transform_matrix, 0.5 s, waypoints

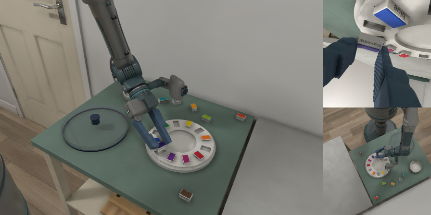R 343 -437 840, -57 -59 -58, 72 -70 1, 28. Base. Camera -150 -476 1336, 79 9 -60, 14 -99 4
matrix: 0.411 0.715 -0.565 0.343 0.404 -0.699 -0.591 -0.437 -0.817 0.014 -0.576 0.840; gripper: 0.028
base: 0.000 0.000 0.000

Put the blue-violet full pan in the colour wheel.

matrix: 0.410 0.716 -0.565 0.345 0.404 -0.698 -0.591 -0.436 -0.818 0.014 -0.575 0.828; gripper: 0.023
